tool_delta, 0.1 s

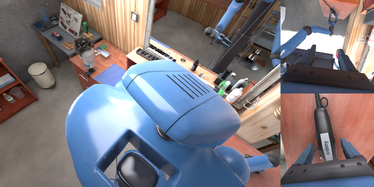R 863 1154 178, 0 100 0, 30 0 95, 80. L 384 869 571, 70 18 -69, 70 -3 71, 66. Base. Camera 2095, 6 83 56, 100 -7 0

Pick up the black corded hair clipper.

R500500520500500500500 L500500500 B500500500
